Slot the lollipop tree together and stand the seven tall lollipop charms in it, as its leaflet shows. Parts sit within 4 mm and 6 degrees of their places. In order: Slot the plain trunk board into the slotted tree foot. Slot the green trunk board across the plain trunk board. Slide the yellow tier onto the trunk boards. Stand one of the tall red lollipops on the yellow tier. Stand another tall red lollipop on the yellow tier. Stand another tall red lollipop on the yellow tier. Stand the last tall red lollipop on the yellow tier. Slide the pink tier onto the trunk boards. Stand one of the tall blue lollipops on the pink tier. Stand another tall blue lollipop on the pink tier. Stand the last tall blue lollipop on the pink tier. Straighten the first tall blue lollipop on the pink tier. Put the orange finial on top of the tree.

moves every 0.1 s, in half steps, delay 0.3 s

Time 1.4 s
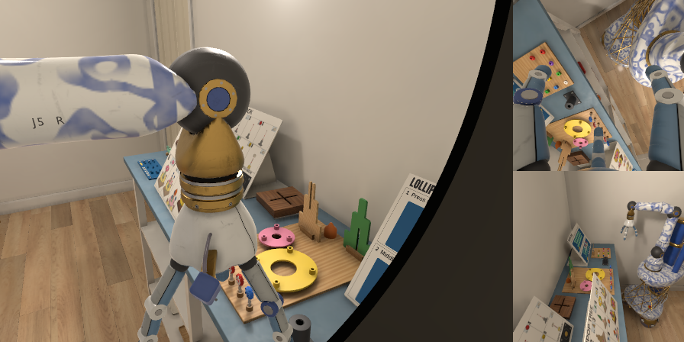C521 R489575329500600500411500546142t500418647i571541647m429541647e413521300

hold
R500498500t500506500i495497500m505497500
R500494500t500512500i490494500m510494500
Rt500511500i490494500m510494500
Rt500509499i491495499m509495499
Rt500506500i491495500m509495500
Rt500505500i490495500m510495500
Rt500506500i490494500m510494500
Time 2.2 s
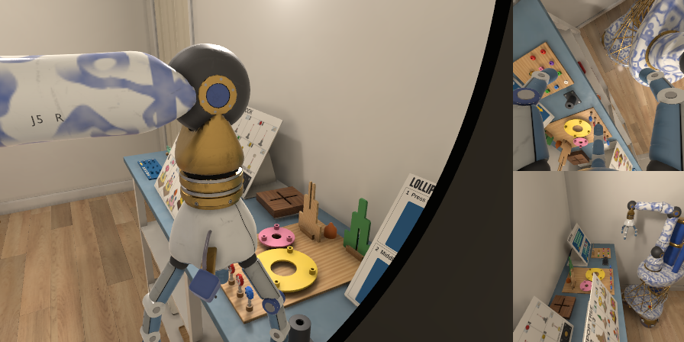C521 R489575329500600500411500546126t500429647i562535647m438536647e413521300

Rt500507500i490494500m510494500
R500498500t500508500i490494500m510494500
R500492500t500508500i490494500m510494500e500494500
R500484500t500508500i490494500m510494500e500484500
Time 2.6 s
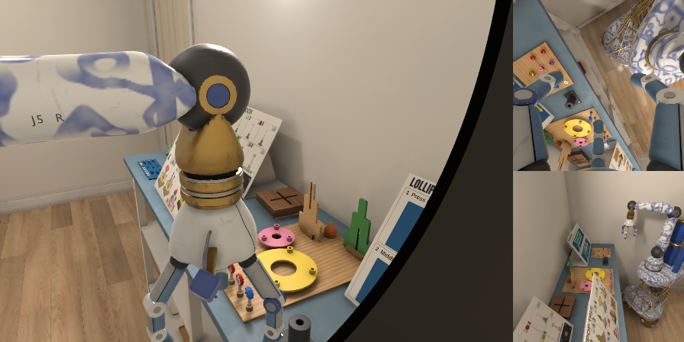C521 R489575329500600500411500546105t500436647i551529647m449529647e413521300

R500474500t500508500i490494500m510494500e500472500
R500464500t500509500i489494500m511494500e500462500
R500454500t500510500i489494500m511494500e500458500
R500446500t500512500i489494500m511494500e501456502
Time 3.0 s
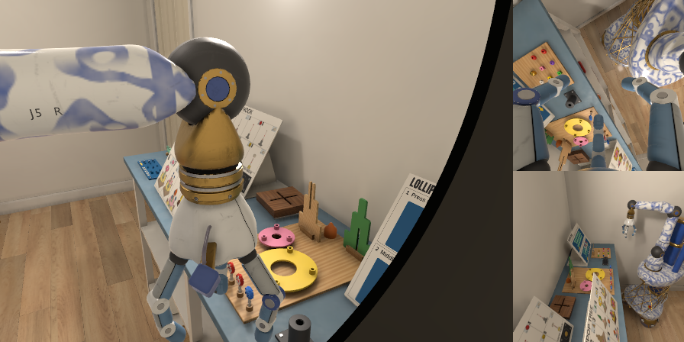C521 R489573329500600500411500546080t500446647i539523647m461523647e413520300

R500450500t500512500i495497500m505497500e501458502
R500456500t500512500i495497500m505497500e500458500
R500458500t500513500e500458500
R500458500t500504499i493496498m507496498e500458500
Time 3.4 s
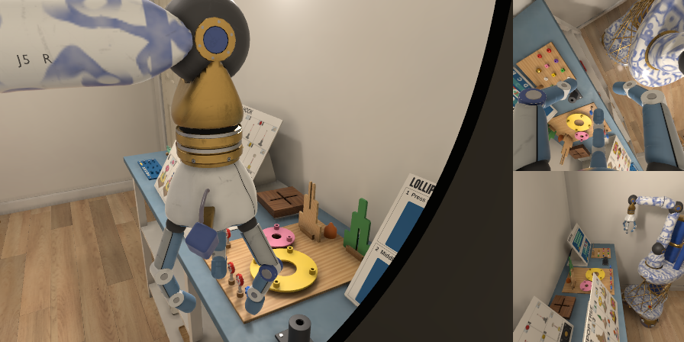C521 R489564329501600500411500546057t500456647i528516647m472516647e413511300

R500458500t500511496i484490493m516490493e500458500
R500460500t500518492i475486486m525485486e500458500
R500458500t500502501i504503502m495503502e500458500
R500458500e500458500
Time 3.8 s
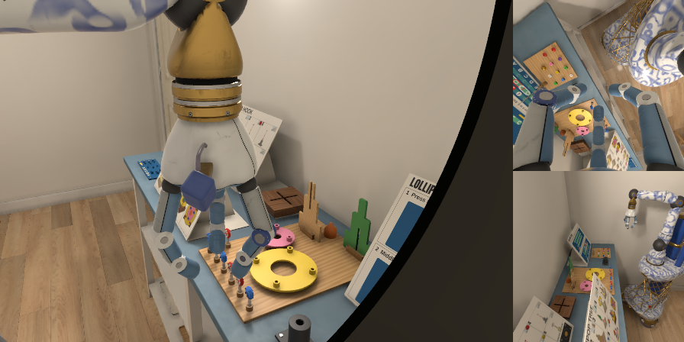C521 R489553329500600500411500546036t500472647i521513647m479513647e413502300

R500458500i515509507e500458500
R500458500m493504502e500458500
R500460500e500458500
R500458500e500458500
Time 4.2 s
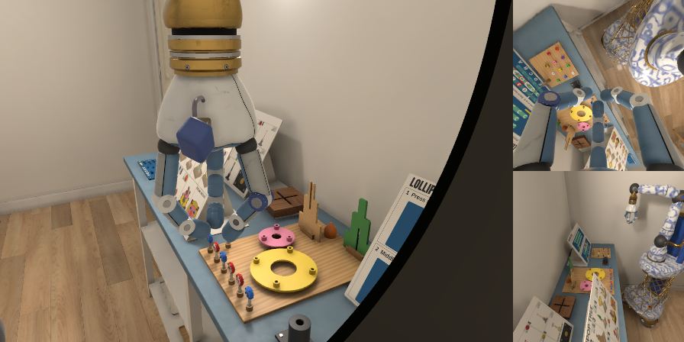C521 R489544329500600500411500546021t500478645i514509644m485508644e413492300

R500458500e500460500
R500460500e500460500
R500460500e500460500
R500460500e500458500
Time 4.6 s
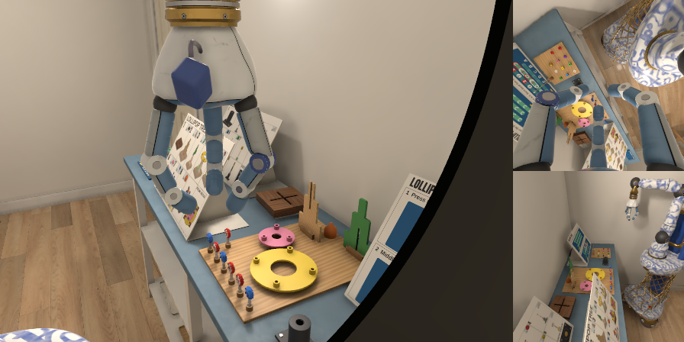C521 R489536329500600500411500546034t500475647i521512647m478512647e413483300

R500466500e500458500
R500476500e499464498
R500486500e499480498
hold
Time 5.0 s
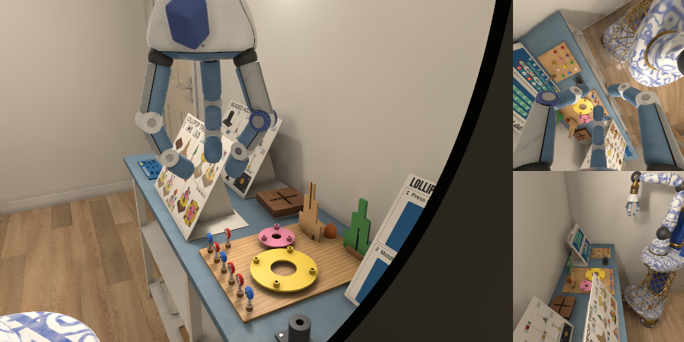C521 R489526329500600500411500546034t500475647i521512647m478512647e413474300

hold
hold
hold
hold
B502504497
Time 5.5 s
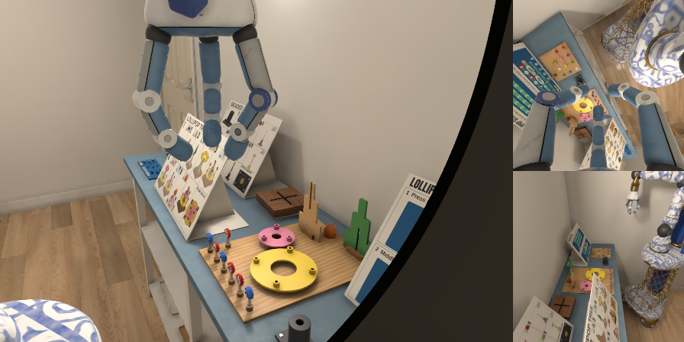C521 R489523329500600500411500546034t500475647i521512647m478512647e413470300

B506510493
B510516488
B514523483
B518530477
B522535473
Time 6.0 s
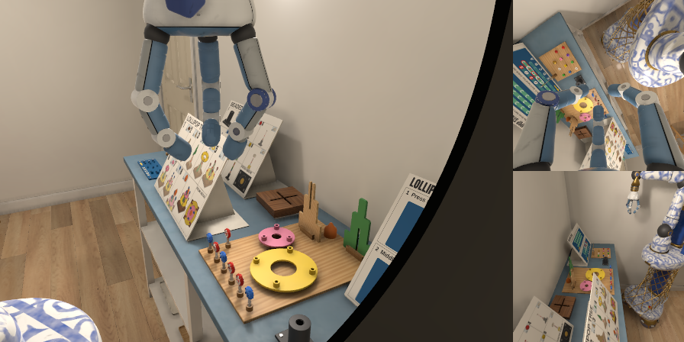C521 R488523329500600501412500547034t500475647i521512647m478512647e412470301

B526540469
B529545465
R501500502 B532550462
B533553460
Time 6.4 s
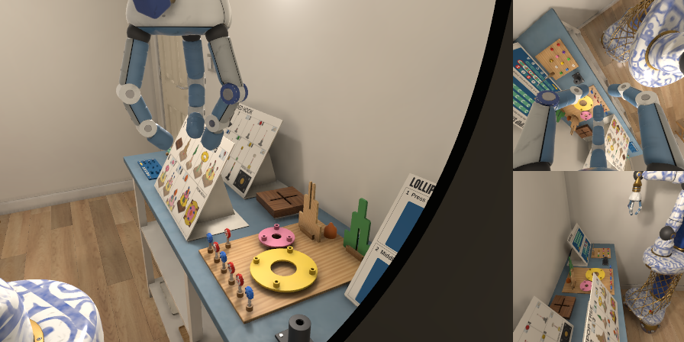C521 R483523336500600500414500551034t500475647i521512647m478512647e404470314

B536557457
B538558455
B539560454
B539560454
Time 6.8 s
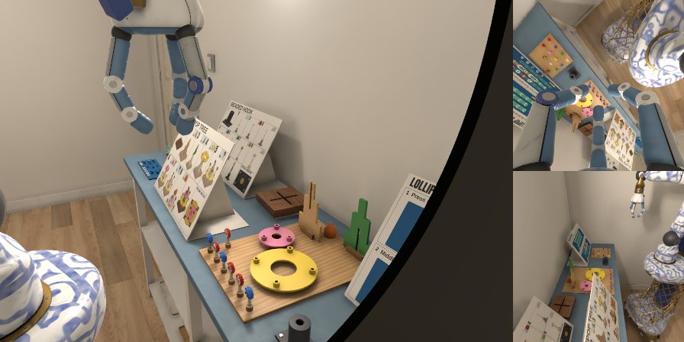C521 R474523351500600500421500562034t500475647i521512647m478512647e394470337

B538559455
B537558455
B536556457
B535554459
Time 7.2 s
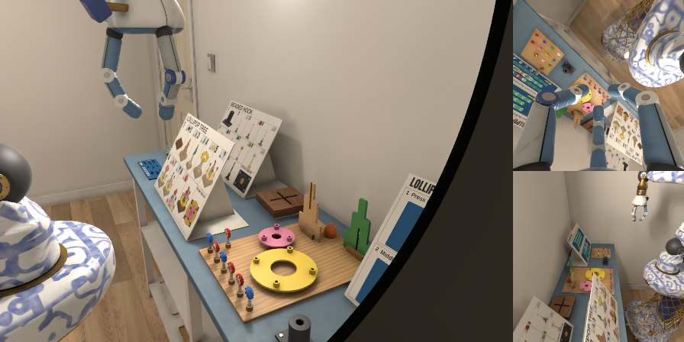C521 R465523369501600500430500572034t500475647i521512647m478512647e384470366

B532550461
B529546464
B526542468
B523537473
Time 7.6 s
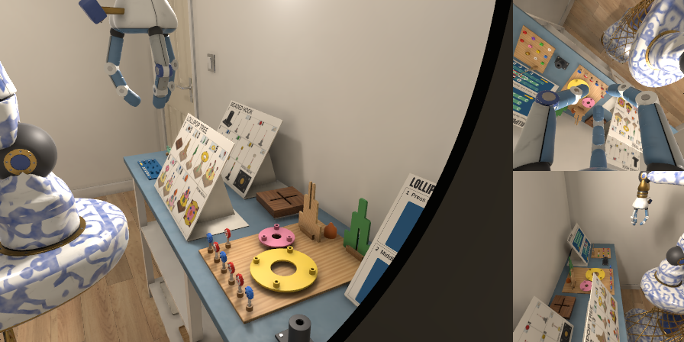C521 R460523388501600500440500580034t500475647i521512647m478512647e379470395

B519531477
B515524481
B511518486
B507511492
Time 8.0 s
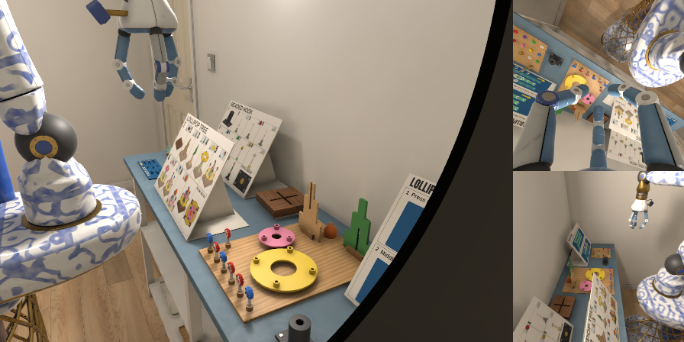C521 R457523401501600500449500586034t500475647i521512647m478512647e377470416

hold
hold
hold
hold
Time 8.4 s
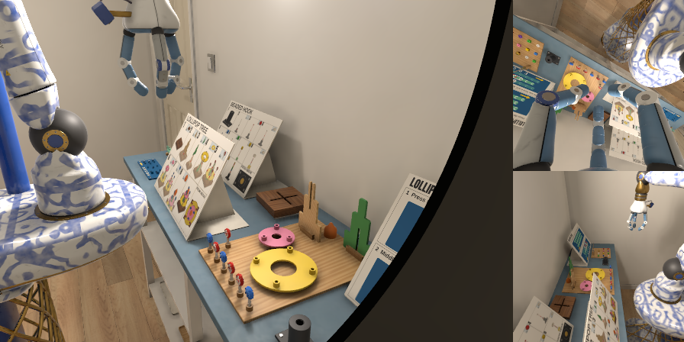C521 R457523407501600500452500588034t500475647i521512647m478512647e378470426

hold
hold
hold
hold
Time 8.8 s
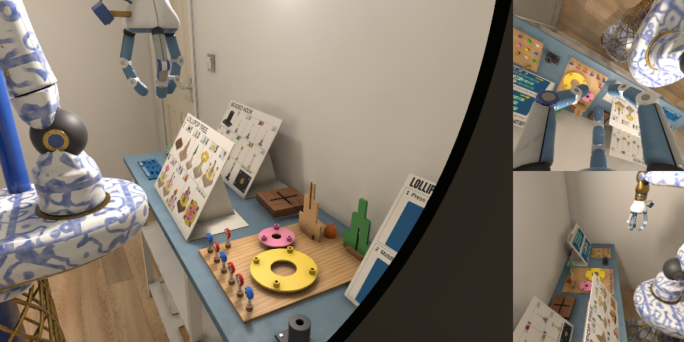C521 R457523407501600500452500588034t500475647i521512647m478512647e378470426

R513508510500504500500
R532518523500510500500
R554532543500520500500
R572544556500530500500
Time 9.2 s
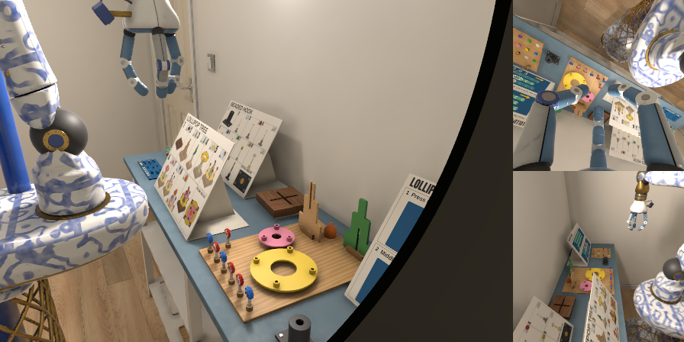C521 R457523407501600500453500588034t500475647i522512647m478512647e378470426

R585552563500540500500
R592558571501548498500
R594560573501554498500
R594560573501558498500
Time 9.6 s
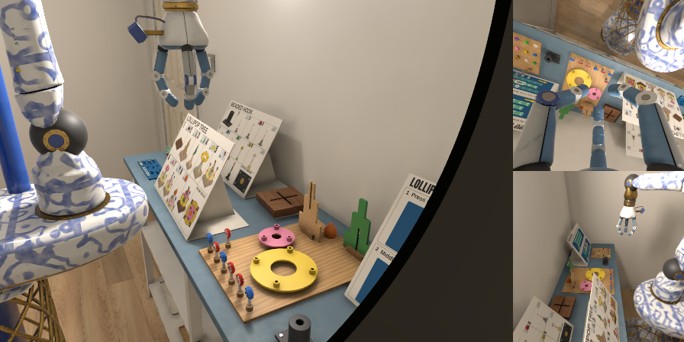C521 R469531417500600500469500595034t500475647i522512647m478512647e387468430

R596560572499562497500
R594562572499564497500
R594564573501564498500
R594564573501562496500
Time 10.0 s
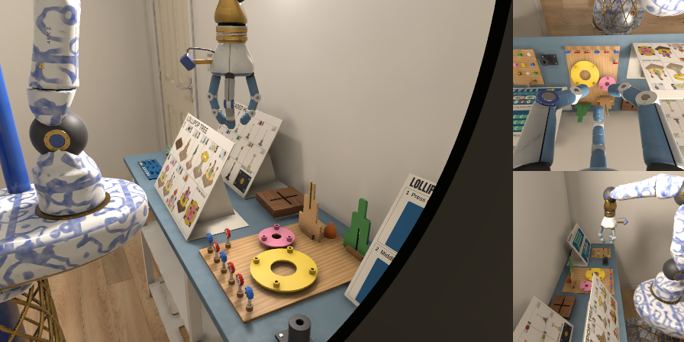C521 R489544433499600500510500600034t500475647i522512647m478512647e407469438

R592564571501558496500
R591564570501556496500
R591566570501552498500
R587568569501548498500
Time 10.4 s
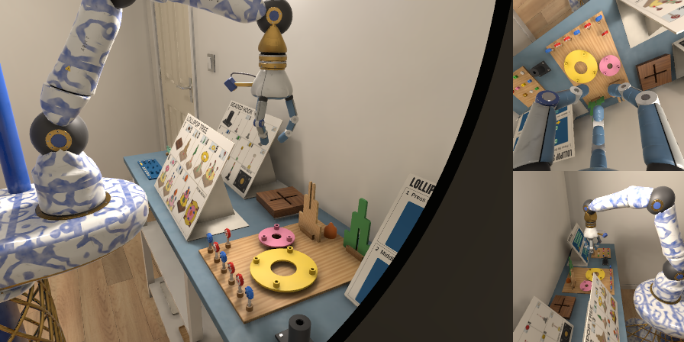C521 R509558449499600500554501584034t500475647i522512647m478512647e428477449

R577572561500540496500
R561566548500530496500
R538552530501520496500
R518540514501510498500e516528515
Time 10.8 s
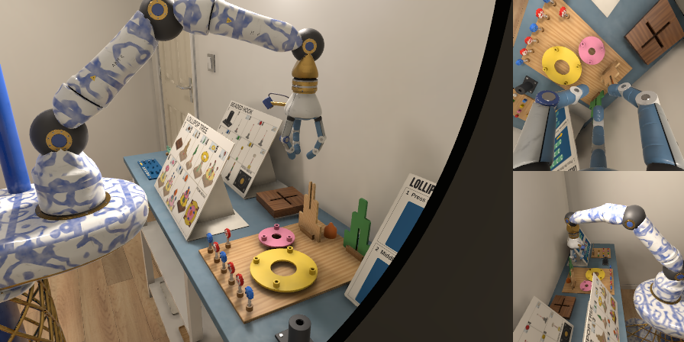C521 R526571462498600500579501561034t500475647i522512647m478512647e447493459

R507520505501504498500
hold
hold
hold
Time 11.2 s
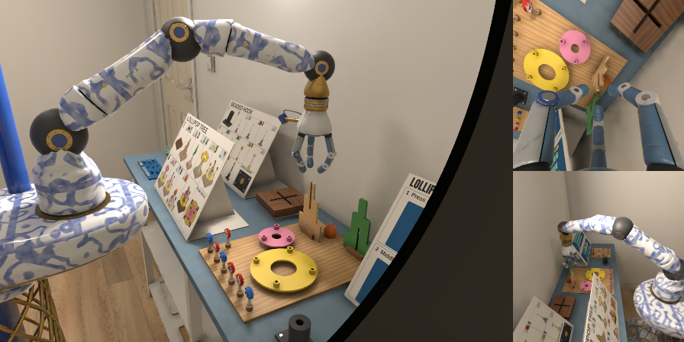C521 R535583469499600499588501548034t500475647i522512647m478512647e456504464

hold
R504512500
R509528499502502501500
R509544499
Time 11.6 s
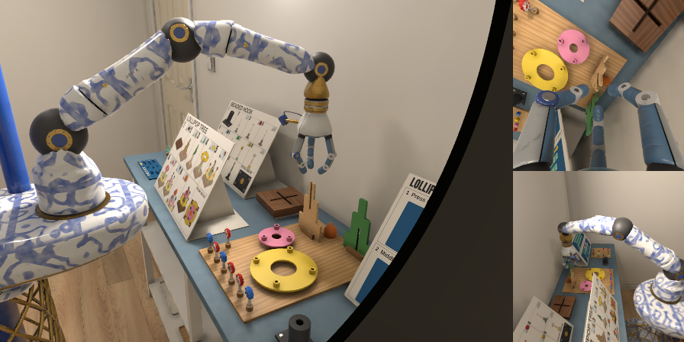C521 R535584470500600500588500547034t500475647i522512647m478512647e456505464

R506558500501500498500t500503500i497499500m502499500
R504562501t500505500i495498500m504498500
R502562501t500505500i495497500m504498500
R500552500t500501500i499499500m502499500
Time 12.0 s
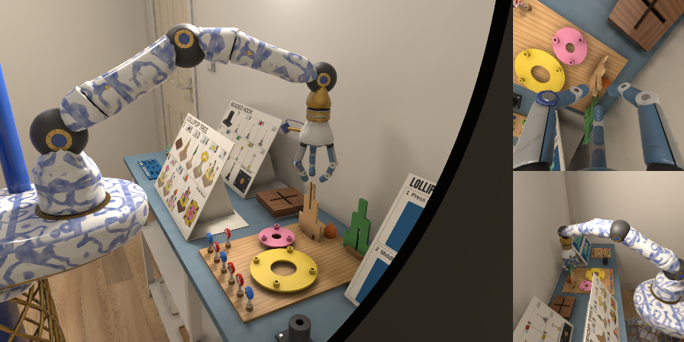C521 R537591470500600500588500547034t500475647i522512647m478512647e458508464

R500542500t500506498i493496497m507496497
R500528500t500501500i499499500m502499500
R498518499t500504499i494497498m505497498
R501508498t500507497i490494495m509495496
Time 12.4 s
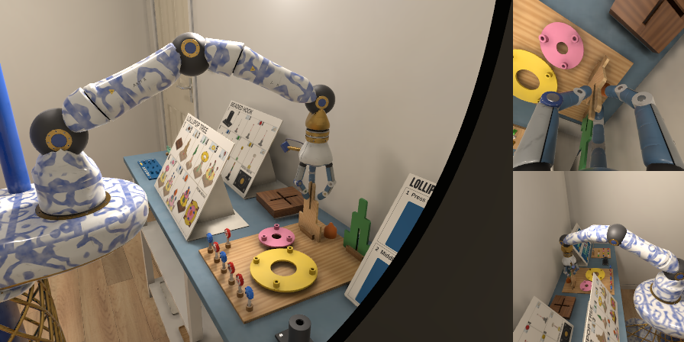C521 R537603470500600500588500547025t500480647i517510647m482510646e460512465

Rt500499501i502501501m499501501
hold
Ri506503503m497502503
Rm502499501
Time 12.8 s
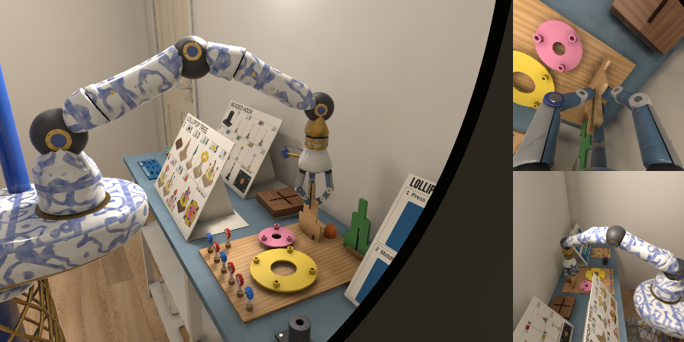C521 R537607470500600500588500547009t500486644i509506643m489506643e461514465

hold
Rm504497500
Rm504497500
Rm504498500
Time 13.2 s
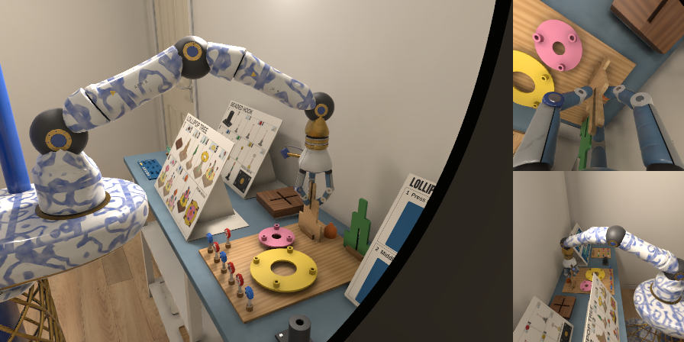C521 R537607470500600500588500547019t500481647i515509646m486508646e461514465

Rm504498500
Rm504498500
Rm504497500
Rt500502499i499500500m501499499
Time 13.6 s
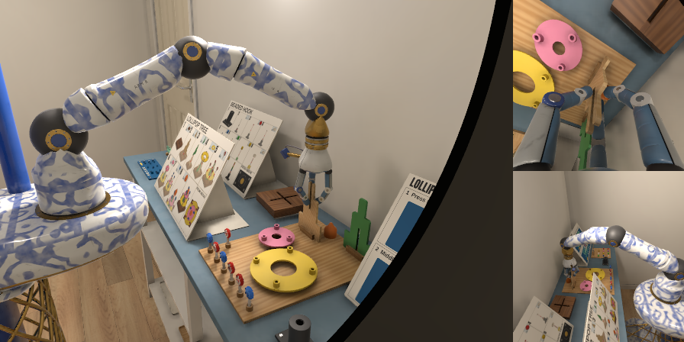C521 R537607470500600500588500547015t500481647i515509646m490505647e461514465

Rt500510496i489494495m510494493
Rt500503500i499499500m502499500
Rt500499501i497498501m498501502
Rm496501502
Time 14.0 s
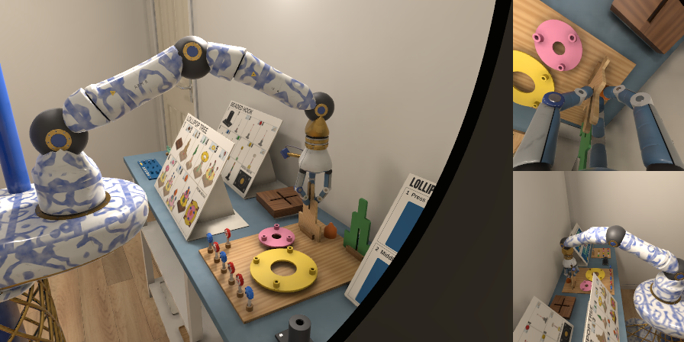C521 R537607470500600500588500547011t500482646i515509646m495503646e461514465

Ri497499501
Ri496498500
Ri495497500
Ri495497500
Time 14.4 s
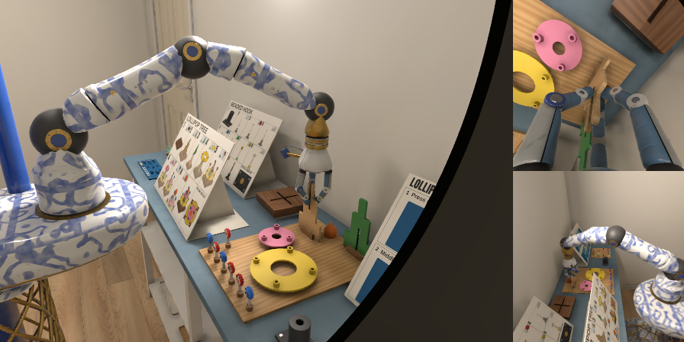C521 R537607470500600500588500547008t500483647i511506647m495504647e461514465

Ri495497500
Rt500510496i490494493m512494493
Rt500503500i497498499m503499500
Rt500503499i494497497m505498498
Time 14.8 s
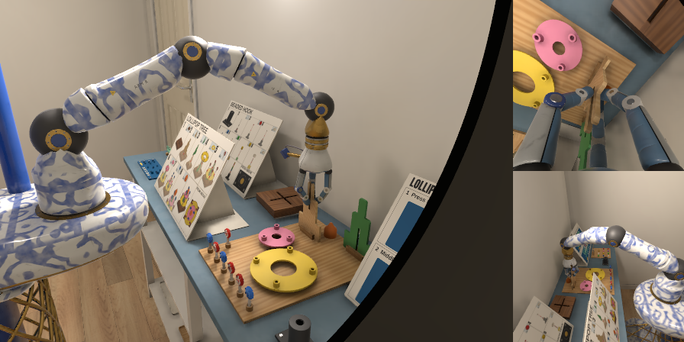C521 R537607470500600500588500547006t500483647i507504647m492504647e461514465

Rt500510495i484491490m514493491
Rt500518489i475486480m523487481
Rt500520488i473485477m526486478
Rt500520489
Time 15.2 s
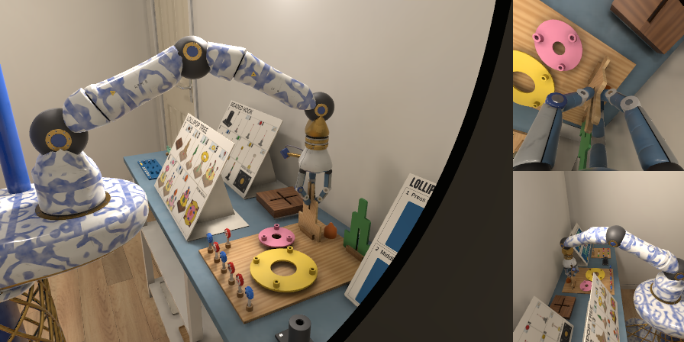C521 R537607470500600500588500547003t500485647i506503647m493503647e461514465

Rt500519489
Rm525487480
hold
R498496499
R498482499
R499466502
R498460506
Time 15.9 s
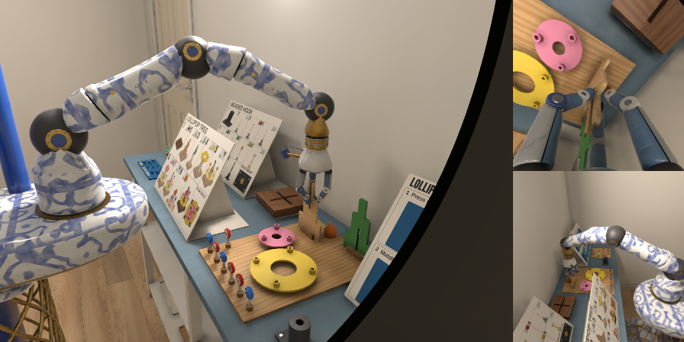C521 R537607470500600500588499547000t500486646i504502646m494502646e461514465

R496458516
R488452541500502500500
R480450567499504502500
R474458593499504502500
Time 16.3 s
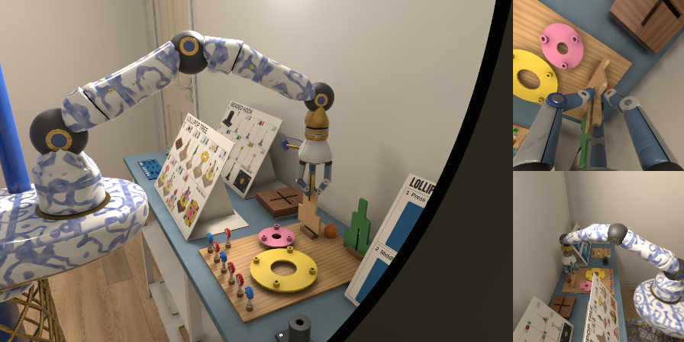C521 R537600470501600500588499547000t500487646i504502646m494502646e460511465

R469472610499504502500e473504552
R466488620500504500500
R466502620500504500500
R470520602
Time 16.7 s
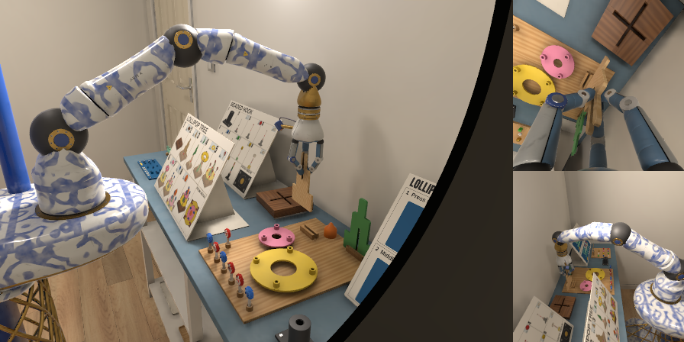C521 R532590487500600500589500545000t500487645i504502646m494502646e455508470

R476532583500502500500
R484534552500502500500
R492528525
R499518508
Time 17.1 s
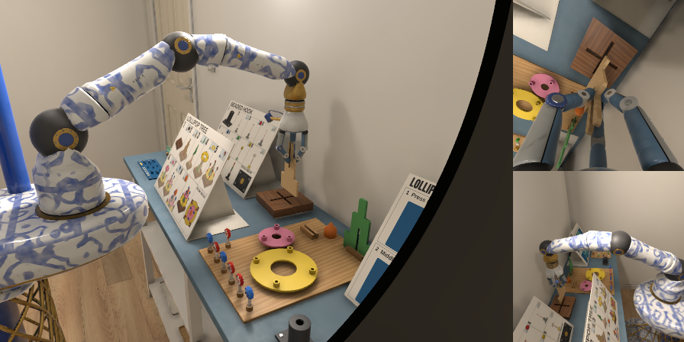C521 R525592511500600500591500542000t500487645i504502646m494502646e451512481

hold
hold
hold
hold
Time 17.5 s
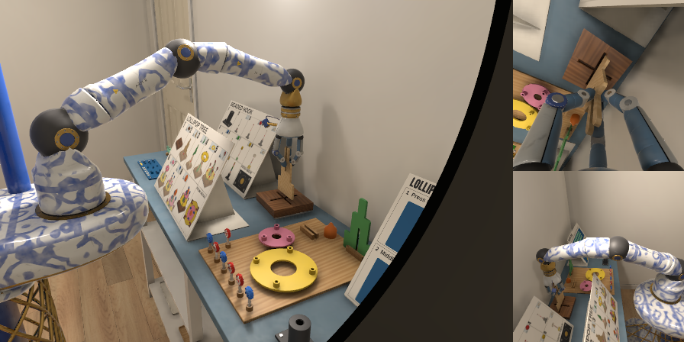C521 R523598516500600499591500542000t500487645i504502646m494502646e451516485

R496502499503500499500
R493506497
R494508498503500499500
R498510499
R500510500
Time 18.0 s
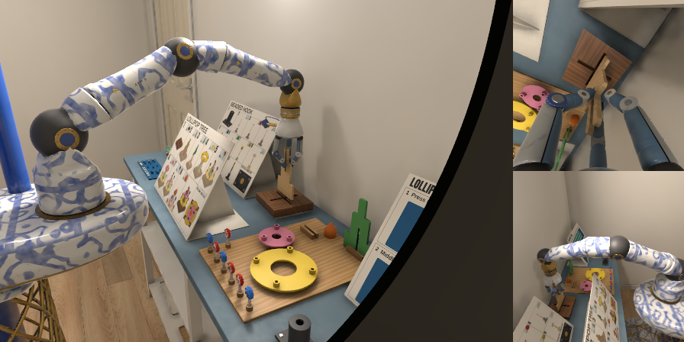C521 R523598516500600501591499542000t500487645i504502646m494502646e450515485

R498510499
R498512499
R500512500
R500512500
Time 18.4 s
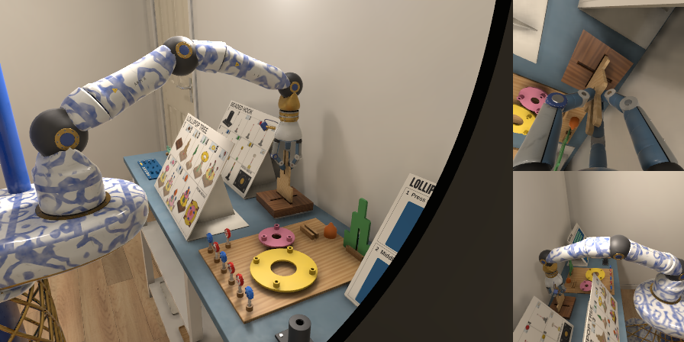C521 R522600516501600502591499542000t500487645i504502646m494502646e450515485

R500510500
R500508500
hold
R500502500
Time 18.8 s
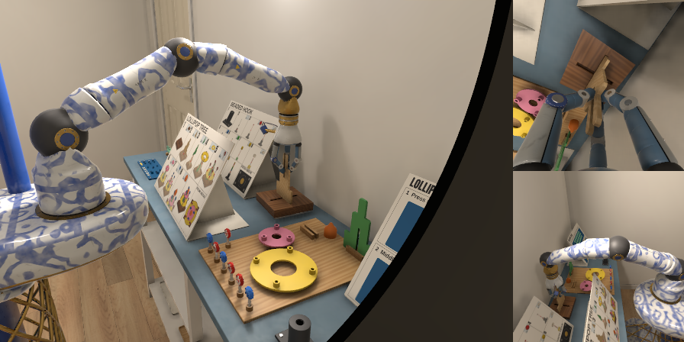C521 R522603516501600502591499542000t500487645i504502646m494502646e450515485

hold
hold
hold
Rt500510495i486492490m514493491
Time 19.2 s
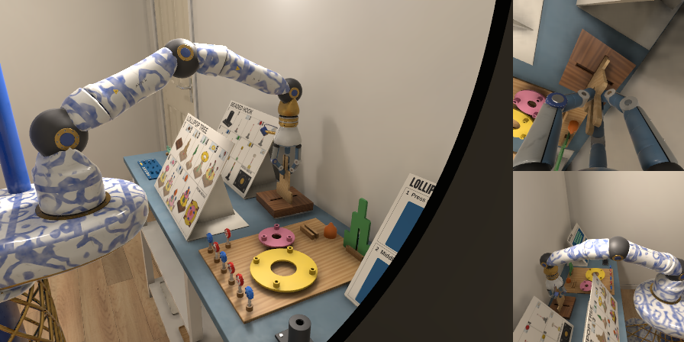C521 R522604516501600502591499542000t500487645i504502646m494502646e450516485

Rt500499500i499500500m501500500
Ri501500500m499500500
Rt500499500i501501500m499501500
Rt500499499i501501499m499501499
Rt500498499i502501499m498501499
Rt500494500i508504500m493504500
Rt500494501i509505500m493505500
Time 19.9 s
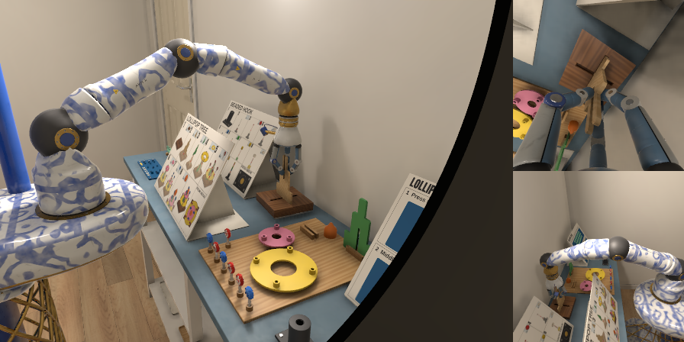C521 R522604516501600502591499542005t500484646i506503647m492503647e450516485

Rt500497501
Rt500501500
Rt500503500
Rt500504500
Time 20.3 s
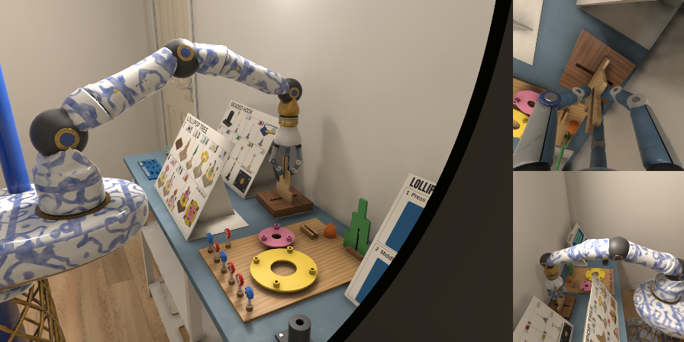C521 R522604516501600502591499542016t500479646i512506647m487506646e450516485

hold
hold
hold
R501480498t500498500i501501500m498501500
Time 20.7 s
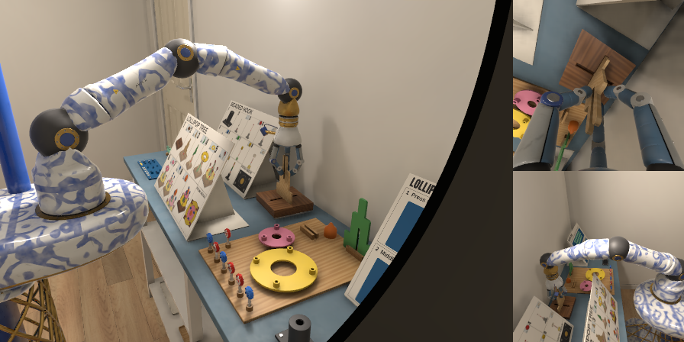C521 R522604516501600502591499542020t500481646i516509647m485509646e450516485

R501458498
R498440499
R498430499
R504440495498500499500
R513458484496500499500
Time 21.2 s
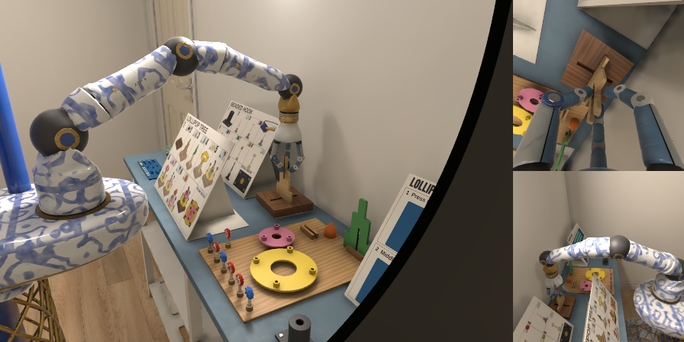C521 R522601515501600502591499542021t500481646i516509647m484509646e450514485

R530478458491500496500
R544492431485498494500
R557508411480496492500
R563522400478496489500t500498500i502501500m499501500e527530491
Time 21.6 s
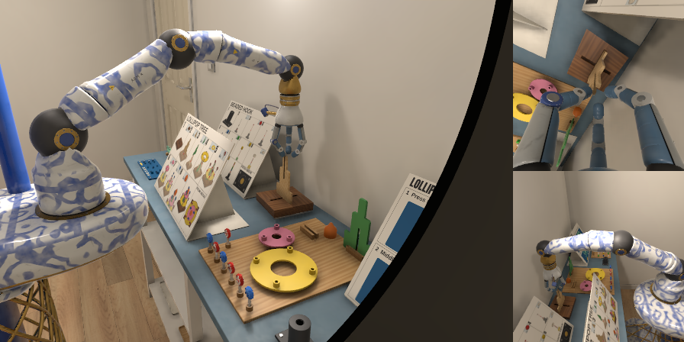C521 R523587514502600500591498542023t500480646i517510647m483510646e449510483

R564530396477498489500
R564534396475498488500t500497500i503502500m497502500
R566536397475496488500
R564540398475496488500t500497500i503502500m497502500
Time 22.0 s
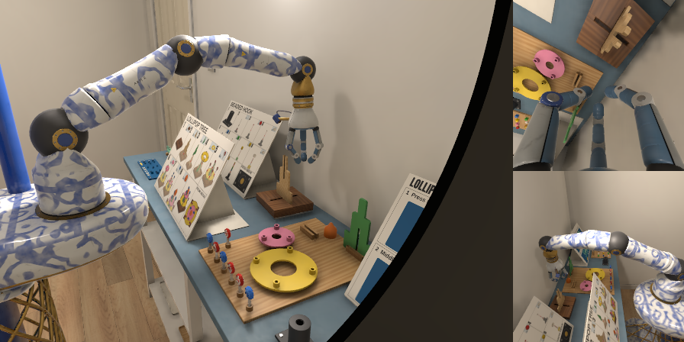C521 R534588499506599489590499544023t500480646i517510647m483510646e454515480

R558544407478498489500
R549546420484498492500
R534540447490498494500
R519532469493498495500
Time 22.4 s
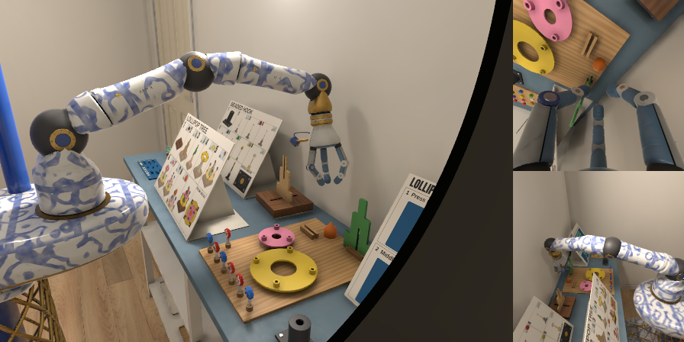C521 R548595476515595472589500546029t500477646i520511647m480511646e461525475

R507518488
hold
hold
hold
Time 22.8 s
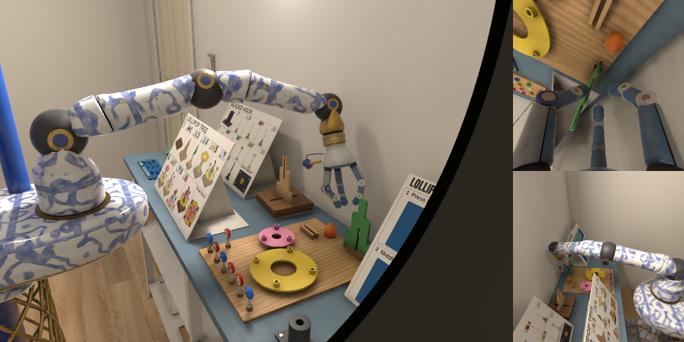C521 R558605460520591462588501547033t500475646i521512647m479512646e466533471

hold
R499510497
R498522493
R501534487
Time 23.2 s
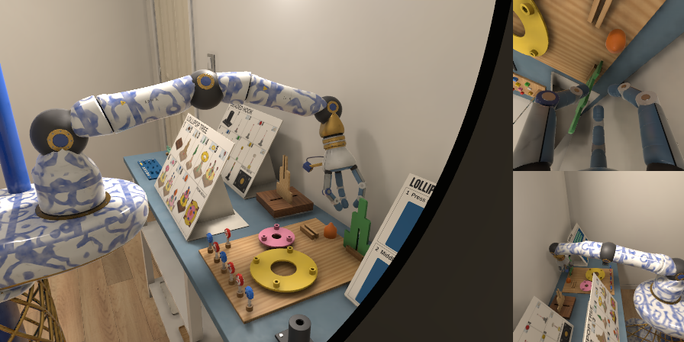C521 R558606460520590462588500547033t500475646i521512647m479512646e466534471

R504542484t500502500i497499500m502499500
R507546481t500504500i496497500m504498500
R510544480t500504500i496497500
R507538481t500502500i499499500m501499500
